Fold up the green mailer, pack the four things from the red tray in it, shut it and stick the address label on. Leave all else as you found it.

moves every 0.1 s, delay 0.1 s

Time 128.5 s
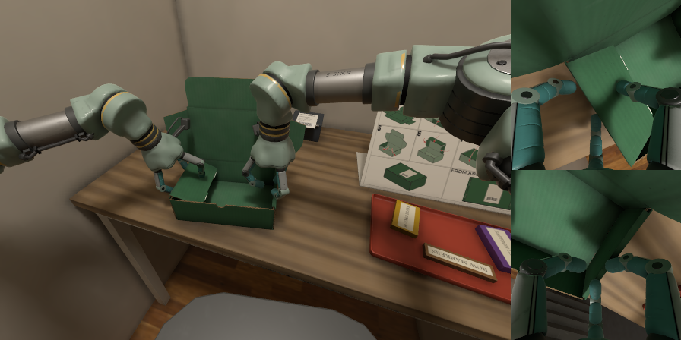C539 R511594351501600501599500485030t500477633i520512633m480511632e569523312 L457599366529592527595474484063t500540641i534480641m466481641e383551307 E508538

L501516499503497518500t500494499
L500513500503498511500
Rm482511509 L499509501504499506500t500498500
L499508501504499503500t500499499i499501499m501501499
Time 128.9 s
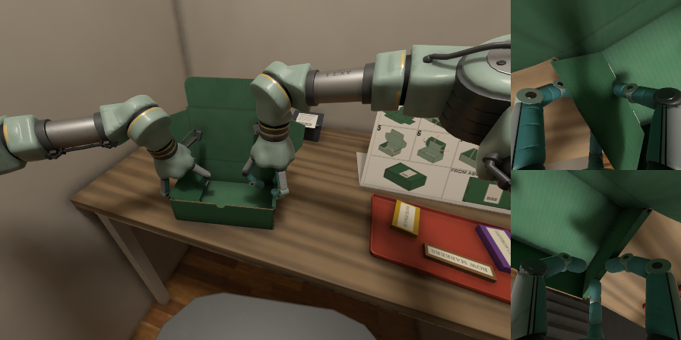C539 R511594351500600501599500485030t500477633i520512633m480511632e569523312 L456605366511595531599493486050t500534640i528484639m473484639e389548313 E508538

L499507501504500502500t500499499i499501499
L500506501504500501500t500498498i499501498m501501498
Rm482511509 L499505501505500501500i499501498
L499505500506499500500t500498498i499500498m501500498
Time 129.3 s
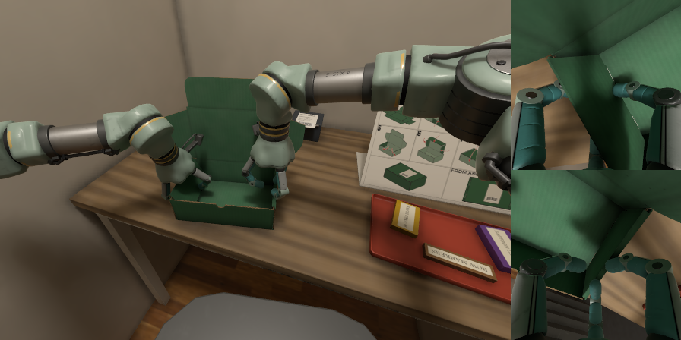C539 R511594351501600501599500485030t500477633i520512633m480511632e569523312 L456607366509593535599496486047t500534638i526485638m474485638e389549313 E508538

Ri511505507m483511509 L498505500506499500500t500498498i499500498m501500498
L498505500506500499500t500497498
L498504500506500499500t500496498i498501497m502501497
Rm485510509 L499504500506500500500t500494497i497502497m503502497
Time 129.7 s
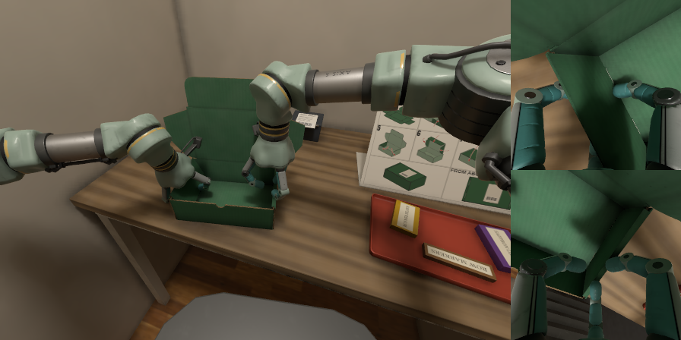C539 R511594350501600501599500485032t500477633i521511633m478512633e569523312 L455608367509590542599496486045t500534636i525485635m475485635e387551312 E508538

Rm486510509 L499503500505500500500t500489494i493504494m507504494
Ri510505506m486509509 L499503500504500500500t500489494i493504495m507504495
Ri509505506m487509509 L498502500503499500500t500490495i494503496
L498501499503499500500t500491496i496502498m504502498
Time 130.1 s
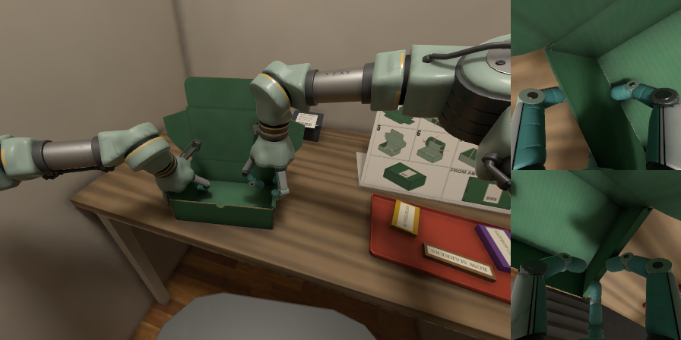C539 R511594350500600500599500485033t500477633i521511633m478513633e568523312 L455610367510588547599496486033t500530633i518489629m482489630e386553311 E508538

L498500499503499500500t500491496i497502499m503502499
Rm488508509 L498500500503500500500t500487495i495504499m505504498
Ri508506506 L498500500t500487494i495504498m506505497
Rm489508509 Lt500486494i494505497m506505497
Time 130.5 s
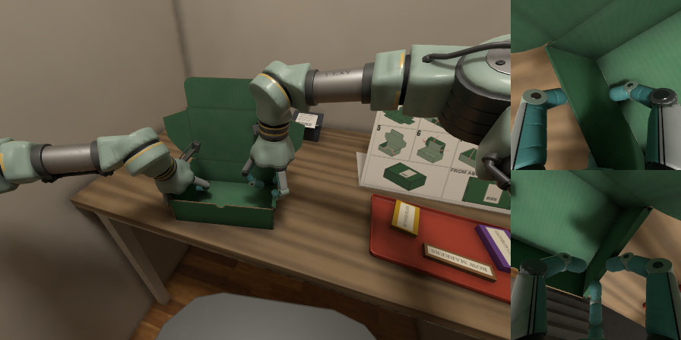C539 R511594350501600500599500485032t500477633i521511633m478513633e568523312 L455610367510586550599497487027t500527633i515490629m485490629e385553310 E508538

Lt500486494i494506497m506506497
Rm489508509 Lt500486493i493507496m506507497
Rm490508509 Lt500485492i493507495m507508496
Ri507506505m490507508 Lt500485492i492508495m508508496
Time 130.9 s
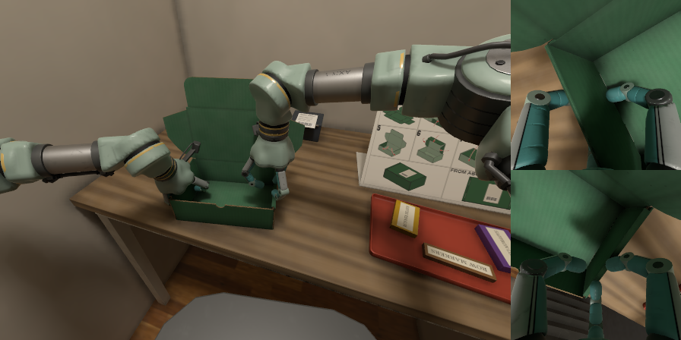C539 R511594350501600500599500485033t500477633i521511633m478513633e568523312 L455610367509586550599497487020t500524634i512491629m488491629e385553310 E508538

Lt500484491i492509495m508509495
Ri506506505m490507508 Lt500483490i492509494m508510494
Rm491507508
Ri505506505m491506508 Lt500484489i493510493m508510493
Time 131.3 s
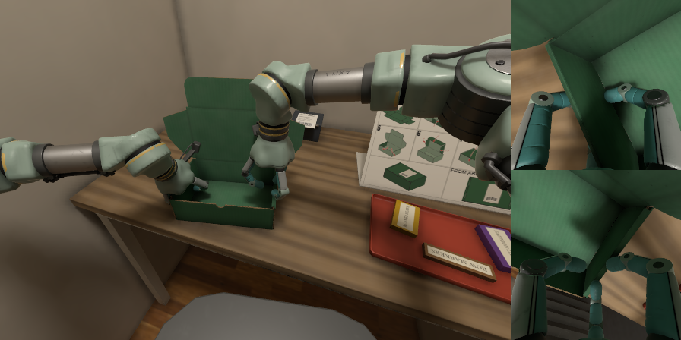C539 R511594350501600500599499485033t500477633i522512633m478513633e568523312 L454610367508586550599498488014t500521634i509492629m491492629e385553311 E508538

hold
Lt500484488i492511492m508511492
Rm492506508
Ri504506505 Lt500483487i491511491m508512491
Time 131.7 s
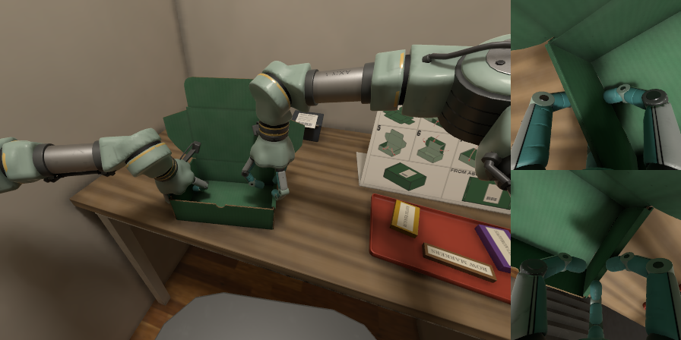C539 R511594350501600500599499485033t500477633i522512633m478513633e568523312 L454610367507586550599498488012t500520634i508492628m493492629e386553311 E508538

Rm492505508 Lt500480486i489513490m510513490
Ri503506504m493505507 Lt500479486i489513490m511514490
Lt500479485i489514490m511514489
hold
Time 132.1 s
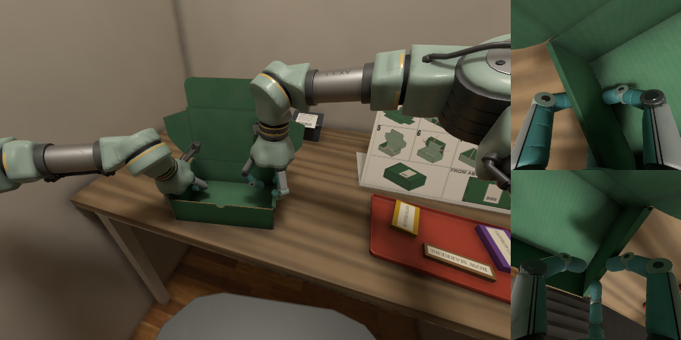C539 R511594350501600500599499485033t500477633i522512633m478513633e568523312 L454610367507586550599498488009t500517634i507493628m494493629e386553311 E508538

Lt500480483i488514488m512514487
Ri502506504m494504507
R503512499 L500500500t500481484i489514489m511514488
R501505499500499501500 L501506500501502499500t500484487i493512493m507512492
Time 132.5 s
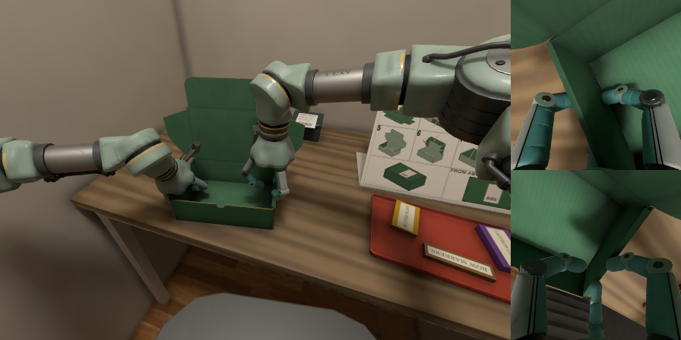C539 R511594350501600500599499485032t500477633i522512633m478513633e569523312 L454610367507586550599499488008t500517634i506493629m494493629e386553311 E508538

R500498499500498501500i501506504m495504507 L501513500501501501500t500486489i496510496m504510495
R499497499i501506503 L501520500t500488490i498509497m502509496
R500498499m494503505 L501525500t500491494i496506497m504506496
Ri500499499m496503503 L500524499t500494496i497505498m503505497
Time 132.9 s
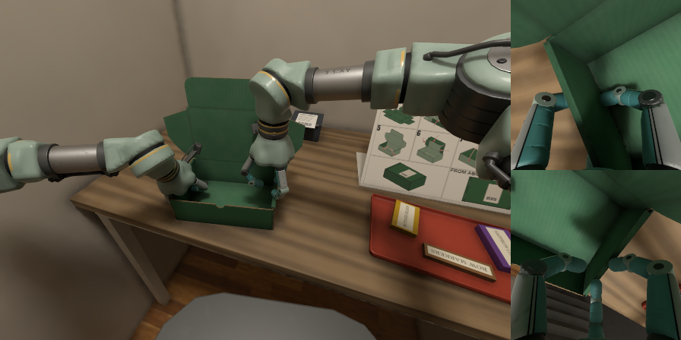C539 R510593350500600500599500487035t500477633i522517636m478513637e568522312 L454611367505586550599501489007t500514631i507493628m494493629e386553312 E508538

R500501500500500500500i498496497m496502502 L499523499i498505498m502505498
Ri498495497m497502501 L499521499t500496498i498506498m501506498
L500520499
Ri499498499m498502500 L501520499i498506499m500506498
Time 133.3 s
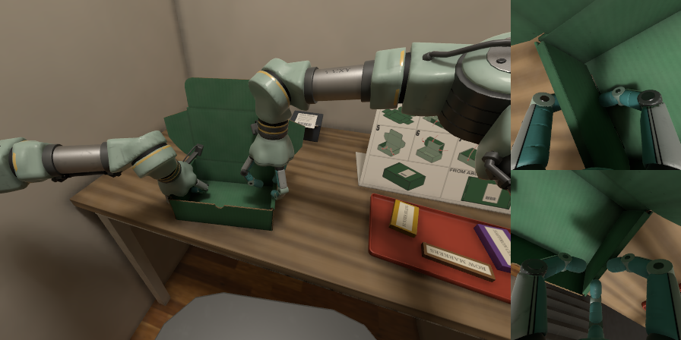C539 R510593350500600500599500487034t500477633i521513634m477513637e568522312 L454612368505587549599501489007t500513631i507491629m495491629e387554313 E508538

Rm499501499 L502520499t500497498
Rm500500498 Li499506499m499506499
Rm501499498 L502519499t500498499i499504499m500503499
Rm501499498 Lt500499500i499502500m500502500
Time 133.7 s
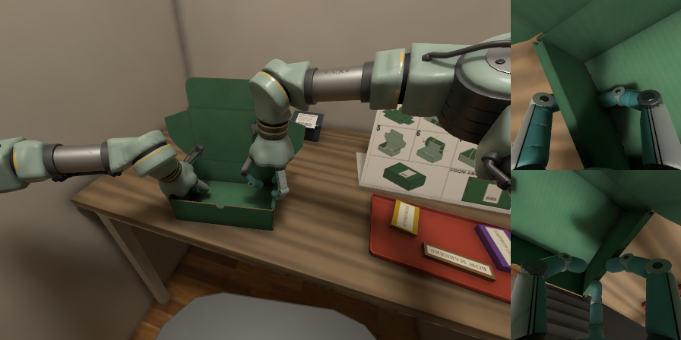C539 R510593350500600500599500487033t500477633i520512633m477514635e568522312 L455612367505587548599500489008t500512631i507490629m494490629e387554313 E508538

Rm502499498 Lt500501500i501500500m499500500
Rm502498499 Lt500503500i502500500m498500500
Rm502499499
L500518500505500500500
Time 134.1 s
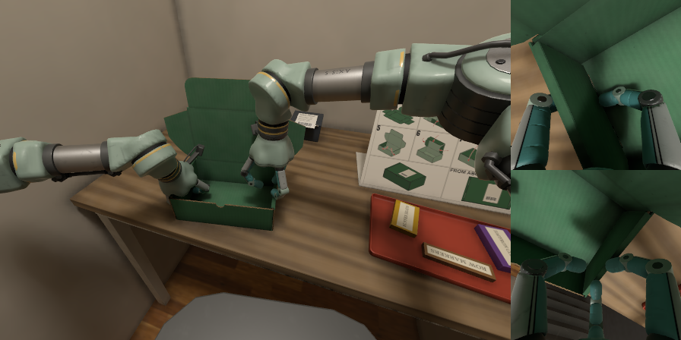C539 R510593350500600500599500487031t500477633i520512633m479512633e568522312 L455613367507588547599499487012t500514631i509488629m494488630e387554313 E508538

hold
Li501502500m498502500
L499517501t500504500i504501500m493500500
L498512501t500507501i510499502m488498501
L497506501t500506502i512499504m485500503
L495500501i512499503m484500504
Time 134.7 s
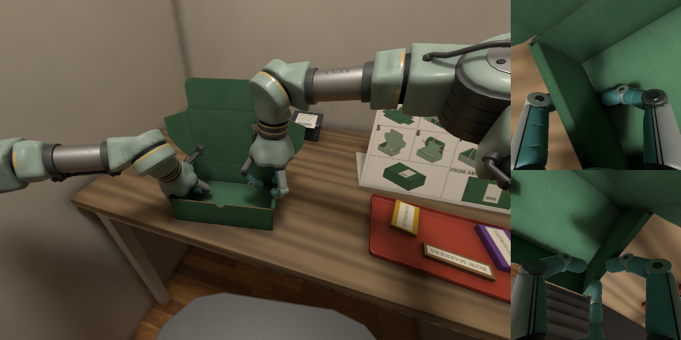C539 R510593350500600500599500487031t500477633i520512633m480512633e568522312 L455612367507588547599499487019t500519631i512488629m491487628e387554313 E508538

L495492501504499500500t500503501i509500502m483500505
L495474500497499501500i502501501m483499505
L497455499490500501500i498501500m486499505
L499441495484500501500m497499502
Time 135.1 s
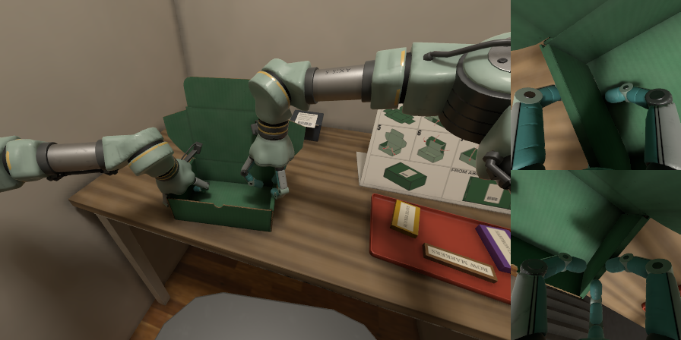C539 R510594350500600500599500487031t500477633i520512633m480512633e568522311 L454610366505588548599501488035t500523632i524487633m476488632e386552311 E508538

L502443489479500502500t500499500i497501500m505500500
L505460484477500503500t500498499i498501499m502497499
L508478481476500503500t500496498i495502497m504499497
L510492480476500503500t500501500i499500500m503500499
